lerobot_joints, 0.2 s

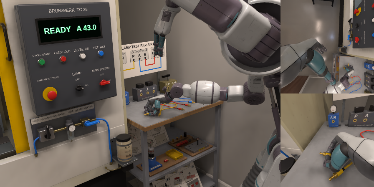R joints 10 37 -3 101 35 -43 55, 658 -386 -1, 32 52 -79, 85 -53 -1, 0, tips 26 42 132, 27 69 134, 9 55 85. L joints 142 34 -96 136 -73 74 14, 427 -56 517, 24 -70 -68, -12 -71 69, 119, tips 21 14 152, 30 -130 154, 6 -130 154. Torso joints 538. Base. Camera 25 1103 645, 40 -87 -29, -91 -40 -5
{"right_j1.pos": 9.8, "right_j2.pos": 37.0, "right_j3.pos": -2.7, "right_j4.pos": 100.6, "right_j5.pos": 35.1, "right_j6.pos": -42.7, "right_j7.pos": 54.7, "right_grip.pos": 0, "right_thumb_x.pos": 25.8, "right_thumb_y.pos": 42.0, "right_thumb_z.pos": 132.4, "right_index_x.pos": 27.4, "right_index_y.pos": 68.7, "right_index_z.pos": 134.5, "right_middle_x.pos": 8.9, "right_middle_y.pos": 55.0, "right_middle_z.pos": 84.7, "left_j1.pos": 141.7, "left_j2.pos": 34.3, "left_j3.pos": -96.4, "left_j4.pos": 135.6, "left_j5.pos": -73.3, "left_j6.pos": 74.2, "left_j7.pos": 14.0, "left_grip.pos": 100, "left_thumb_x.pos": 21.4, "left_thumb_y.pos": 13.5, "left_thumb_z.pos": 151.9, "left_index_x.pos": 29.9, "left_index_y.pos": -129.6, "left_index_z.pos": 153.6, "left_middle_x.pos": 5.8, "left_middle_y.pos": -130.1, "left_middle_z.pos": 154.5, "t1.pos": 538.4, "forward.pos": 0.0, "left.pos": 0.0, "turn_left.pos": 0.0}

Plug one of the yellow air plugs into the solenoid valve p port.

{"right_j1.pos": 9.8, "right_j2.pos": 37.0, "right_j3.pos": -2.1, "right_j4.pos": 101.4, "right_j5.pos": 34.7, "right_j6.pos": -43.5, "right_j7.pos": 55.3, "right_grip.pos": 0, "right_thumb_x.pos": 26.8, "right_thumb_y.pos": 60.6, "right_thumb_z.pos": 122.5, "right_index_x.pos": 31.4, "right_index_y.pos": 50.9, "right_index_z.pos": 123.7, "right_middle_x.pos": 8.9, "right_middle_y.pos": 55.0, "right_middle_z.pos": 81.9, "left_j1.pos": 141.7, "left_j2.pos": 34.3, "left_j3.pos": -96.4, "left_j4.pos": 135.6, "left_j5.pos": -73.2, "left_j6.pos": 74.2, "left_j7.pos": 14.0, "left_grip.pos": 100, "left_thumb_x.pos": 21.3, "left_thumb_y.pos": 13.5, "left_thumb_z.pos": 151.9, "left_index_x.pos": 29.9, "left_index_y.pos": -129.5, "left_index_z.pos": 153.6, "left_middle_x.pos": 5.8, "left_middle_y.pos": -130.1, "left_middle_z.pos": 154.5, "t1.pos": 538.1, "forward.pos": 0.1, "left.pos": 0.1, "turn_left.pos": 0.0}
